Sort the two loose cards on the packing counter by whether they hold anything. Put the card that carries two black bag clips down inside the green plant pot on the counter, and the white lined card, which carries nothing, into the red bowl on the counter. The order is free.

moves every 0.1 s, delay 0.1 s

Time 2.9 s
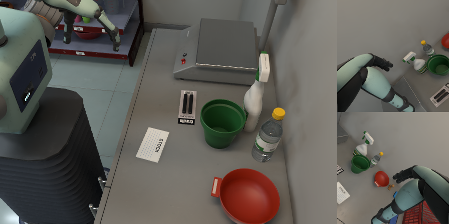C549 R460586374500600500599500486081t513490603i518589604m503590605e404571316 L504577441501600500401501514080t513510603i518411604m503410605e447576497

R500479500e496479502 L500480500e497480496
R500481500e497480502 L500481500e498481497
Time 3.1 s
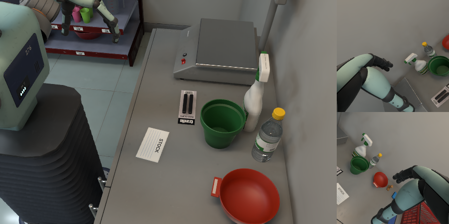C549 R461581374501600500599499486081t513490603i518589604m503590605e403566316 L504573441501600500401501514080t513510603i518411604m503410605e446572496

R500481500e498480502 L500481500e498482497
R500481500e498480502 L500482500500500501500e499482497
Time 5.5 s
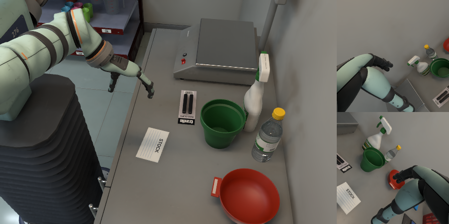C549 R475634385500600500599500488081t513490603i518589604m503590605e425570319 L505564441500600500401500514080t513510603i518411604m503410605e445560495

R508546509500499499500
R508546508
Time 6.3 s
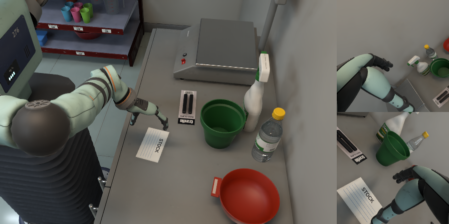C549 R483678393501600499600499490081t513490603i518589604m503590605e444598329 L505564441500600500401500514080t513510603i518411604m503410605e445560495

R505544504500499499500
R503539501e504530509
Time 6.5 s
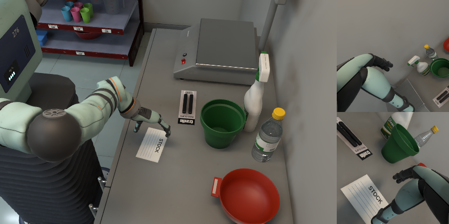C549 R485689394501600500600499490081t513490603i518589604m503590605e446607332 L505564441500600500401500514080t513510603i518411604m503410605e445560495

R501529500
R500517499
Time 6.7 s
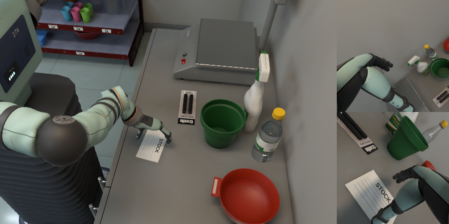C549 R486697394501600499600499491081t513490603i518589604m503590605e447613334 L505564441500600500401500514080t513510603i518411604m503410605e445560495

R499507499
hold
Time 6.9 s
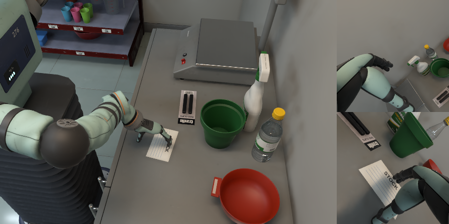C549 R486700394501600499600499491081t513490603i518589604m503590605e447617335 L505564441500600500401500514080t513510603i518411604m503410605e445560495

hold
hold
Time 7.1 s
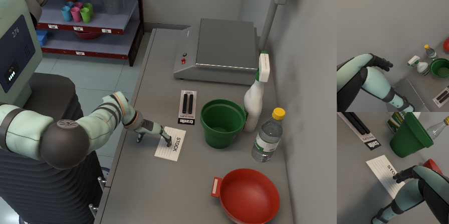C549 R486701394501600499600499491081t513490603i518589604m503590605e447617335 L505564441500600500401500514080t513510603i518411604m503410605e445560495

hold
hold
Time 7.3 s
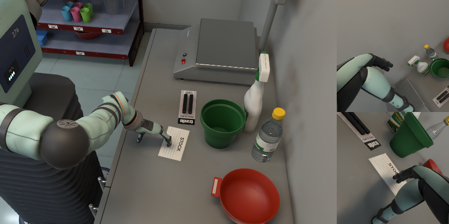C549 R486700394501600499600499491081t513490603i518589604m503590605e447617335 L505564441500600500401500514080t513510603i518411604m503410605e445560495

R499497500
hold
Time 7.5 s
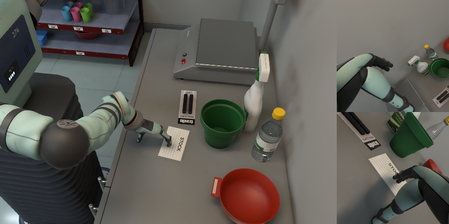C549 R486700394501600499600499491081t513490603i518589604m503590605e447617335 L505564441500600500401500514080t513510603i518411604m503410605e445560495

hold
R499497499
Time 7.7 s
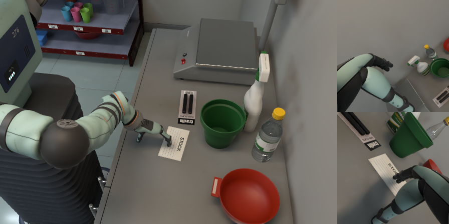C549 R486700394501600499600498491081t513490603i518589604m503590605e447617335 L505564441500600500401500514080t513510603i518411604m503410605e445560495

R501490499
R505484500
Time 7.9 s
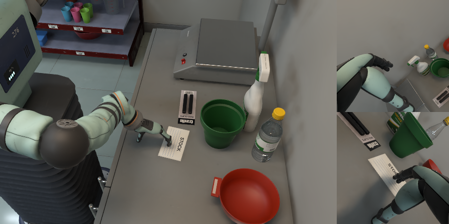C549 R486699394501600499600499491081t513490603i518589604m503590605e447617334 L505564441500600500401500514080t513510603i518411604m503410605e445560495

R519487501
R533495502501499500500
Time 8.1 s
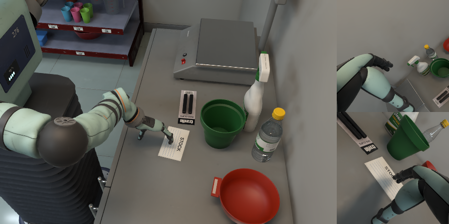C549 R488696394501600499600498491081t513490603i518589604m503590605e447615334 L505564441500600500401500514080t513510603i518411604m503410605e445560495

R536502502
R531508501500499500500e504508515
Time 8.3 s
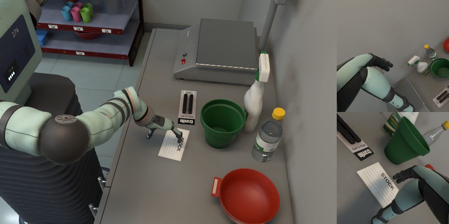C549 R496696395501600500600499492081t513490603i518589604m503590605e448615336 L505564441500600500401500514080t513510603i518411604m503410605e445560495

R519510501e503508512
R507509500
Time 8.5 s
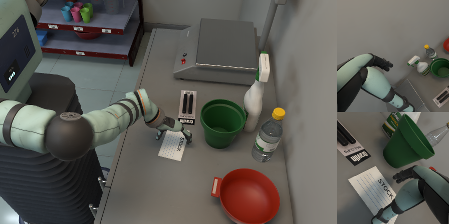C549 R503698395500600500600499492081t513490603i518589604m503590605e448616339 L505564441500600500401500514080t513510603i518411604m503410605e445560495

R501505500
hold
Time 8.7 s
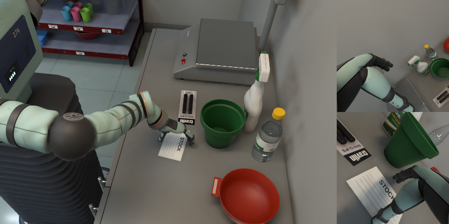C549 R504701395501600500600499492081t513490603i518589604m503590605e449618340 L505564441500600500401500514080t513510603i518411604m503410605e445560495

L498499499
hold
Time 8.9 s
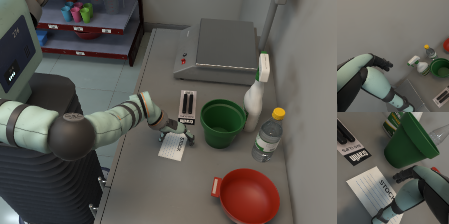C549 R504701395501600500600499492081t513490603i518589604m503590605e449619340 L505564441500600500401500514080t513510603i518411604m503410605e445560495

R498499498
R496501489
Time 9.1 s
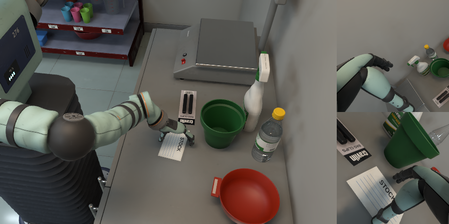C549 R504701395501600500600499492081t513490603i518589604m503590605e449619340 L505564441500600500401500514080t513510603i518411604m503410605e445560495

R494503480500500499500
R495502485
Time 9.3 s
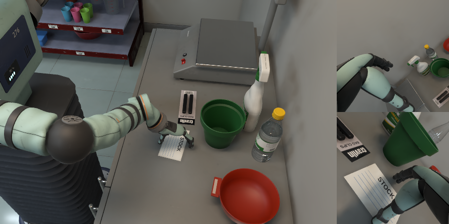C549 R503701392501600500600499492081t513490603i518589604m503590605e448619338 L505564441500600500401500514080t513510603i518411604m503410605e445560495

R497500495
R498499499
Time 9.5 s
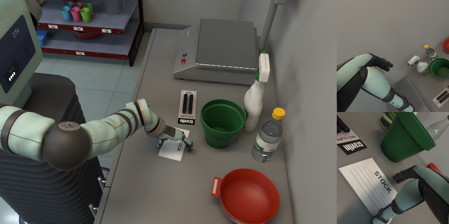C549 R502702389502600500600498492081t513490603i518589604m503590605e447619335 L505564441500600500401500514080t513510603i518411604m503410605e445560495

hold
hold
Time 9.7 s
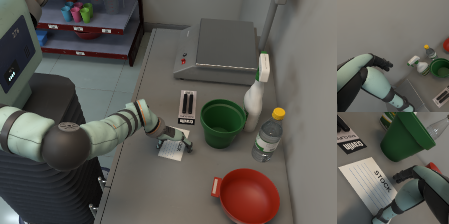C549 R502702389502600500600498492081t513490603i518589604m503590605e447619335 L505564441500600500401500514080t513510603i518411604m503410605e445560495

R500500501
R500502501
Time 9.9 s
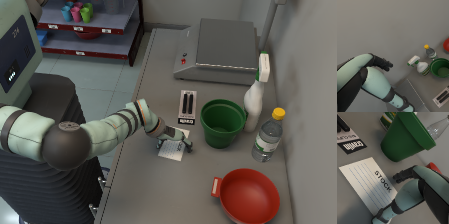C549 R502702390502600500600498492081t513490603i518589604m503590605e447619335 L505564441500600500401500514080t513510603i518411604m503410605e445560495

R499503500
R499502499
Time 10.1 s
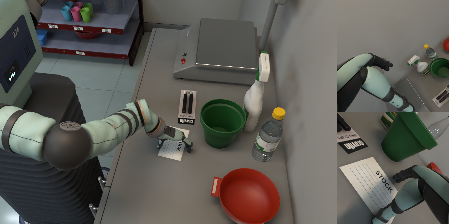C549 R502703390502600500600498492081t513490603i518589604m503590605e447620335 L505564441500600500401500514080t513510603i518411604m503410605e445560495

R499503499500500501500
R499504499
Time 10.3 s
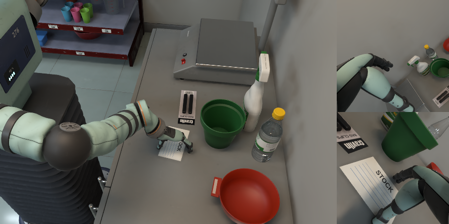C549 R503703390502600500600498492081t513489603i518589604m504590605e447621335 L505564441500600500401500514080t513510603i518411604m503410605e445560495

R499498500500500500500
hold
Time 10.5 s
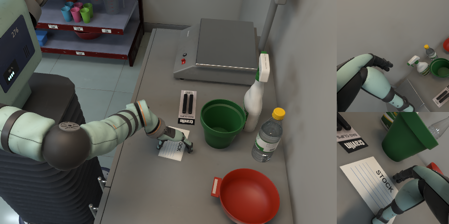C549 R502703390502600500600498492081t513489603i518589604m504590605e447621336 L505564441500600500401500514080t513510603i518411604m503410605e445560495

hold
hold
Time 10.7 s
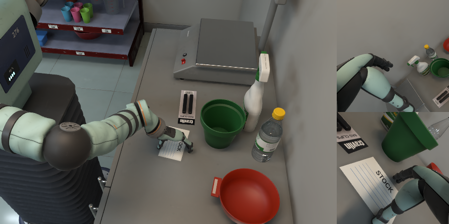C549 R503703390502600500600498493081t513489603i518589604m503590605e447621336 L506565441500600500401500514080t513510603i518411604m503410605e445560495

R498499499
hold
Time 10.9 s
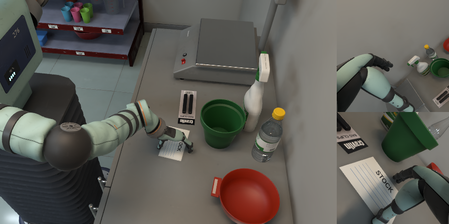C549 R503703390502600500600498493081t513489603i518589604m504590605e447620336 L505564441500600500401500514080t513510603i518411604m503410605e445560495

R498499499500500501500
R499500499500498501500
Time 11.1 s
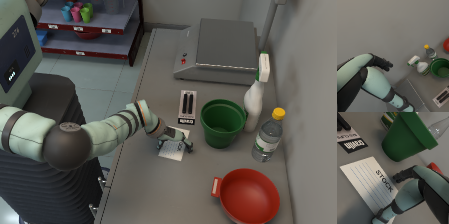C549 R502703390502600500600498493081t513489603i518589604m504590605e447621335 L505564441500600500401500514080t513510603i518411604m503410605e445560495

R499501500500495500500
R499501500500493500500
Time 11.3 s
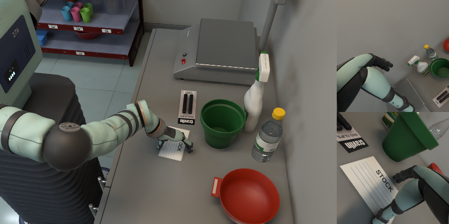C549 R503703390502600500600498495081t513489603i518589604m503590605e447620335 L505564441500600500401500514080t513510603i518411604m503410605e445560495

R498500500500490501500
R498500500500487501500m501499501
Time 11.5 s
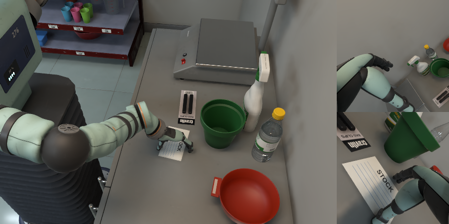C549 R502703389502600500600498501081t513489603i518589604m503590605e447620334 L505564441500600500401500514080t513510603i518411604m503410605e445560495

R497501500500485501500
R494501500500484501500
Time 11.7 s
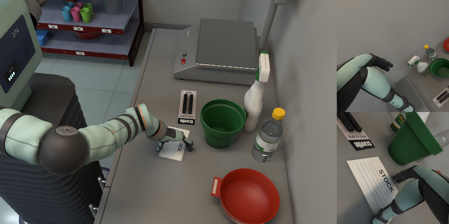C549 R502703389502600500599498511081t513489603i518589604m503591605e446620333 L505564441500600500401500514080t513510603i518411604m503410605e445560495

R489501502501484501500
R483501503501484501500m502497501
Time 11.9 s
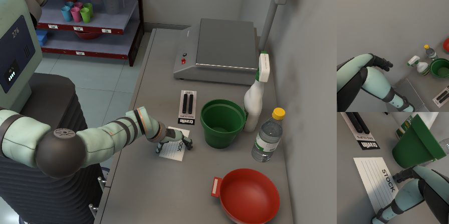C549 R501703390502600500597498523081t513490603i518589604m502592605e446619331 L505564441500600500401500514080t513510603i518411604m503410605e445560495

R479501503500484501500m502496501
R478501502500484501500m502495501
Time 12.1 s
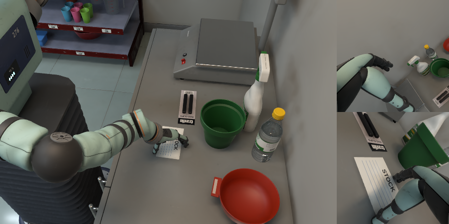C549 R498703390502600500594498534081t513490603i518589604m503592605e445619328 L505564441500600500401500514080t513510603i518411604m503410605e445560495

R478501502500484502500
R479501500500484502500m501495501
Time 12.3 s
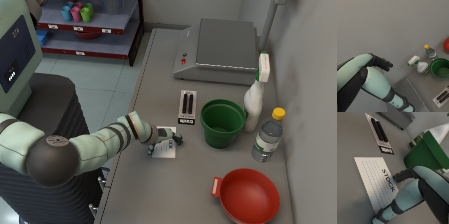C549 R493703391502600500589498545081t513490603i518589604m504592605e444618326 L505564441500600500401500514080t513510603i518411604m503410605e445560495

R478501499500484501500m501494501
R478501498500484501500
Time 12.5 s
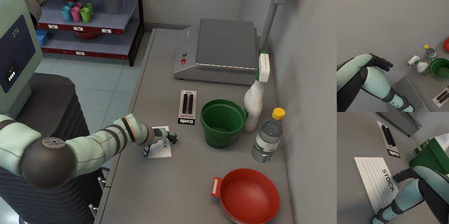C549 R489703391502600501583498555081t513490603i518589604m504591605e443617324 L505564441500600500401500514080t513510603i518411604m503410605e445560495

R479501496500484502500
R479501495500484502500
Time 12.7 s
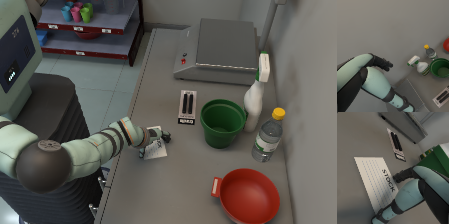C549 R485703390502600501576498565081t513490603i518589604m504590605e441616322 L505564441500600500401500514080t513510603i518411604m503410605e445560495

R479501494500484501500t500499500m500495501
R479501493500484501500
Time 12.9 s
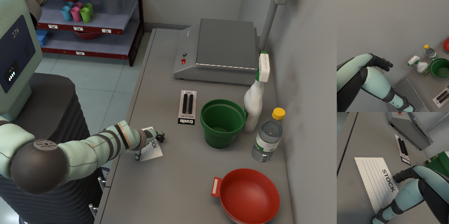C549 R481703389501600501568498574081t513490603i518589604m504590605e441613320 L505564441500600500401500514080t513510603i518411604m503410605e445560495

R480501492499484501500
R481501491499484501500
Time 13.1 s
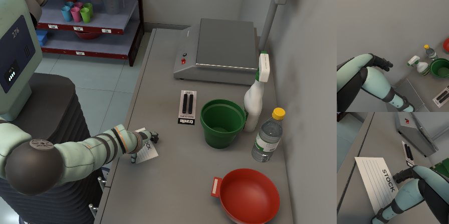C549 R477703388501600502558498581081t513489603i518589604m503589605e440611319 L505564441500600500401500514080t513510603i518411604m503410605e445560495

R481501490499484502500
R482501490499485502500
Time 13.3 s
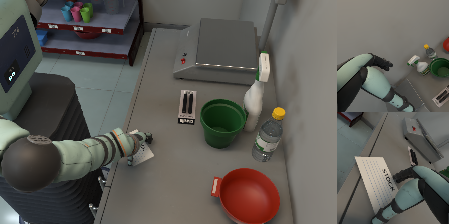C549 R473703386501600502548498588081t513489603i518589604m503590605e440608319 L505564441500600500401500514080t513510603i518411604m503410605e445560495

R485501490499486501500
R487501491499488501500
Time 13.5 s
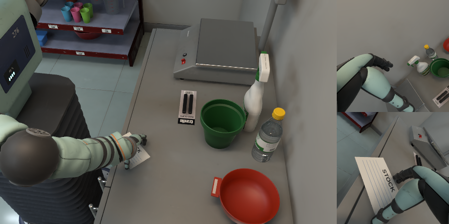C549 R470703383501600502538498592081t513489603i518589604m503590605e440604319 L505564441500600500401500514080t513510603i518411604m503410605e445560495

R490501493499491501500t500501500
R493501495499494501500
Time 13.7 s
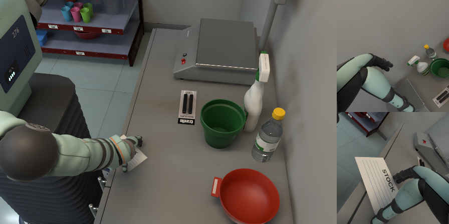C549 R468703382501600502531498595081t513489603i518589604m503589605e440602320 L505564441500600500401500514080t513510603i518411604m503410605e445560495

R495501497m502496501
R496501499499498501500
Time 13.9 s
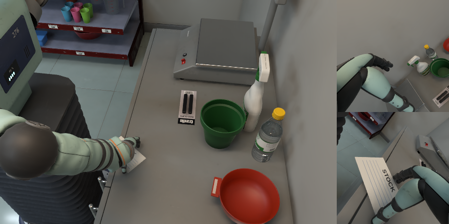C549 R467703381501600502527498596081t513489603i518589604m503589605e440601321 L505564441500600500401500514080t513510603i518411604m503410605e445560495

R497501499499499501500
hold
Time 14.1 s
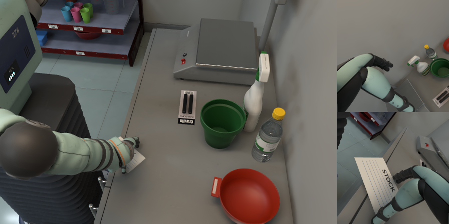C549 R466703381500600502527498596081t513490603i518589604m503589605e440601321 L505564441500600500401500514080t513510603i518411604m503410605e445560495

hold
R500488500
R500479500t500504502i500498501m500495501
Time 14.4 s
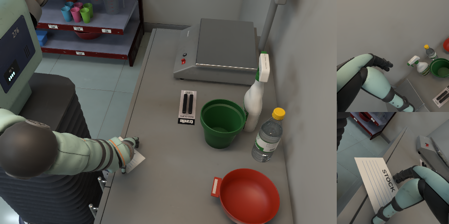C549 R466703381500600502527498596081t513490603i518589604m504589605e440600321 L505564441500600500401500514080t513510603i518411604m503410605e445560495

R495484501503501499500t500510501i500492501m499493499
R490493501506503497500t500512501i500489501m499490499
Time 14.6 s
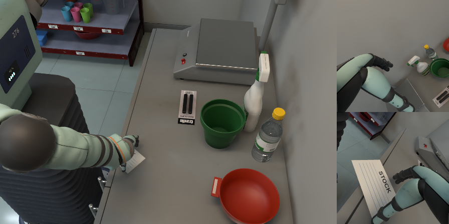C549 R467699380500600502527499596081t513491603i518589604m505586606e440596322 L505564440500600500401500514080t513510603i518411604m503410605e445560495

R485496500510504495500t500511500i500488500m499489500
R481497499514506494500t500510500i500489500m500488500
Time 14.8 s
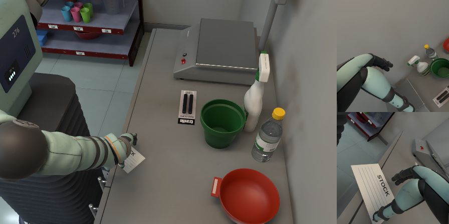C549 R465697381502600506529494596069t513499605i518581606m504580605e436598316 L505564441500600500401500514080t513510603i518411604m503410605e445560495

R480497498515507493500t500511500i500489500m500489500
R479497498514506493500t500506500i500497500m500498500
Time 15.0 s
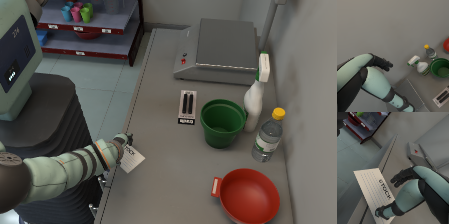C549 R461697381507598516532483593056t513505605i518574605m504573605e428608305 L505564441500600500401500514080t513510603i518411604m503410605e445560495

R479497499514506493500t501518498i500489499m500495499
R480497500515507493500t500501500i500497500m500498500
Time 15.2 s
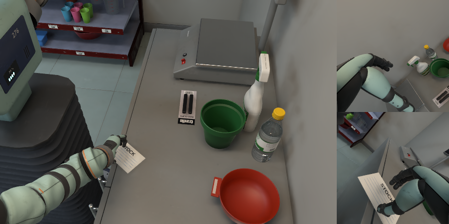C549 R457696381513596525536471589045t513511605i518569606m504568605e418618296 L505564440500600500401500514080t513510603i518411604m503410605e445560495

R480498500515507492500t500505499i500495499m500496499
R480499501515507492500t499495500i500502500m500499500
